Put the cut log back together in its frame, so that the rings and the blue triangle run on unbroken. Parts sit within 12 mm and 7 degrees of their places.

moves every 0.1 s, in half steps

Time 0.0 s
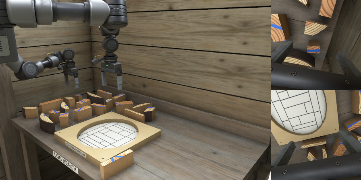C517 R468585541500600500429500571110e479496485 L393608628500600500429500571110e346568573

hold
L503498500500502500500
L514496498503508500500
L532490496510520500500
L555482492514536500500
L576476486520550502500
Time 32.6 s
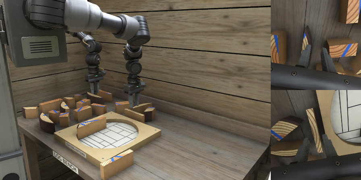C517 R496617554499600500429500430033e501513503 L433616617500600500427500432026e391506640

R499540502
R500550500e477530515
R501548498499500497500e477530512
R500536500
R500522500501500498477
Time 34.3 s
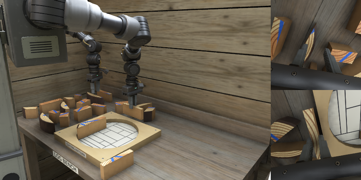C517 R493615551501600500429501429016e503512501 L433616622500600500459500409041e389508640

R447436433e545450459 L502498548500390500500e482504503
R442462426499496502500 L502498548500388500500e485504502
R438486424499496502500 L502500548500388500500
R440494425 L501500549500388500500
R437500426499496502500 L501500549500388500500
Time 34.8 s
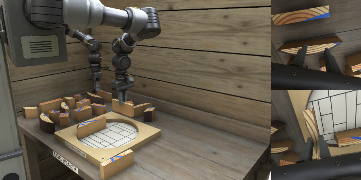C517 R482606536500600501431501427016e511506492 L433616632500600500539500408041e385509641

R438500424498496499500 L501500549502388501500
R437500426498494499500 L504498549502388501500
R440500425e498510499 L502500548500388500500
R440502425499496502500e497510501 L502500548500388500500
R439500427499496502500 L501500549502388501500
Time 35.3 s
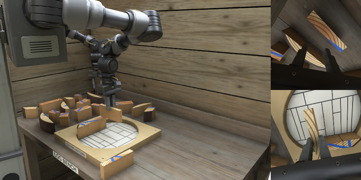C517 R466606517501600500434501425016e512509490 L433616645500600499599500484041e383513640

R437500426499496502500 L501500549502388501500
R439500427500496500500 L500500547500390500500e504510498
R443500431500496500500 L502500543501398498500e508510498
R453500442 L503498539500412500500e509508496
R468498460 L501500526500438500500e507508497
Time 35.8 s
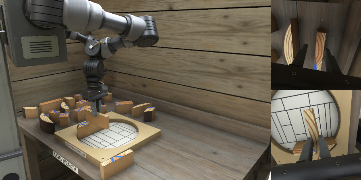C517 R452606501500600501436501423016e508514494 L434616656500600500577500564041e384515639

R481500477499498502500 L501500514500464500500
hold
R498500496 L501498503502496501500
hold
hold
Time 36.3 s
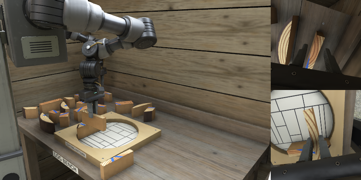C517 R450606497500600500437500422016e507515495 L434616658500600500565500576041e385516639

hold
B498500495
B492500483
B486500470
R499498495501500498500 L501496494 B485500467
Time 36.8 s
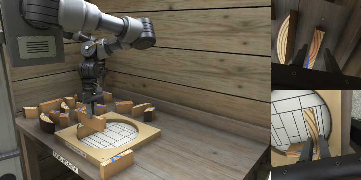C517 R448607494499600500434499425016e505515488 L439616655500600500568500573041e388516638

B491500478
hold
L499504506
hold
hold
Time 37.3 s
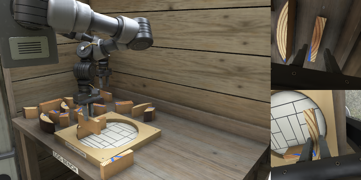C517 R447607490500600500431500428016e502515483 L443616651500600500571500570041e393516636

hold
hold
hold
L502502501
hold
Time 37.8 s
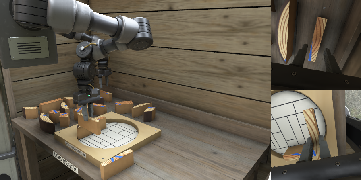C517 R446606489500600500431500428016e503515483 L443615651500600500571500570041e392516636

hold
hold
R501506498 L498498499
R503516499 L498502499
R502532501 L497514501
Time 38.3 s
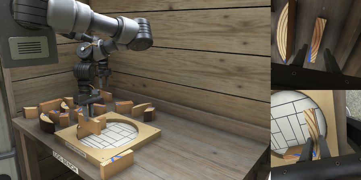C517 R447608490500600500431500428016e503516483 L443616651500600500571500570041e392516636

R499544502 L499524502
R499560502 L499532502
R496566503 L498532499
R496560505 L499530497
R493546505 L498526499
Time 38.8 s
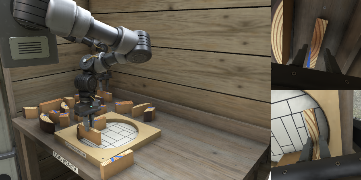C517 R446621490500600500431500428016e501528478 L443622651500600500571500570041e394520635

R495530506 L500520500
R496520505500500500510 L500512500500500500477
R497508501500500500509
hold
hold
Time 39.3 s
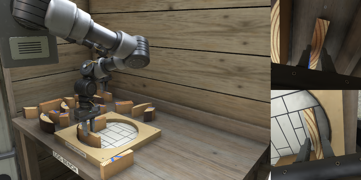C517 R445625491500600500431500428025e500532477 L443625651500600500571500570024e395522634

hold
hold
R500498500
R500490500 L500492500500500500490
R503478499 L499480497
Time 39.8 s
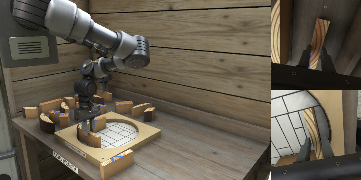C517 R445625491500600500431500428025e500531477 L442625651500600500571500570024e395522634

R505460498 L501450485500508500500
R513448495e516450512 L502424463501520498500
R528456494 L505406427500542500500
R541474489 L505412394500560500500
R552492485 L507436368499574502500
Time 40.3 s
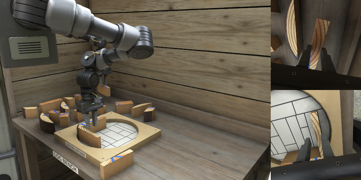C517 R450616491500600500431500427025e504523476 L443609640500600501585500552024e389513638

R557498483 L508462352499582502500e521480499
R561500485 L509484346499586502500
R560500487 L509494346497588501500
R558500486 L508500348497588501500e578502473
R558500486 L507502350497586501500e593496465
